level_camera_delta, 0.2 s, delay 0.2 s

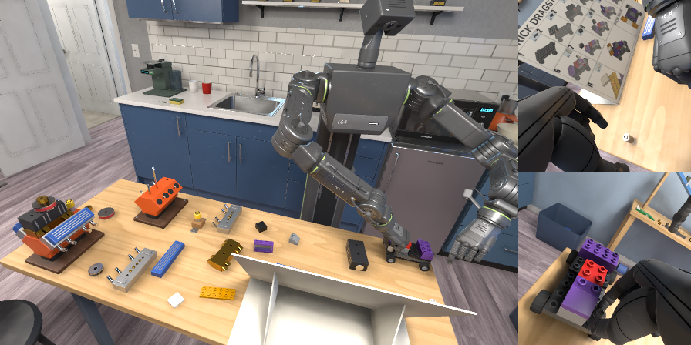R 444 599 582, 10 97 20, 92 -1 -39, 3, tips 13 29 105, 13 52 105, 6 38 53, -9 36 47, -18 35 42. L 542 517 470, 0 100 0, 85 0 53, 30, tips 12 -10 105, 13 -68 106, 5 -36 62, -8 -34 55, -18 -33 50. Base. Camera 1508, 2 51 86, 100 -4 0

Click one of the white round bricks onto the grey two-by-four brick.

R500505501500500500497t501512496i502488496m500500501r500500500l500500500 L500500500500500500500t501501500i500500500m500499500l500500500 B500500500
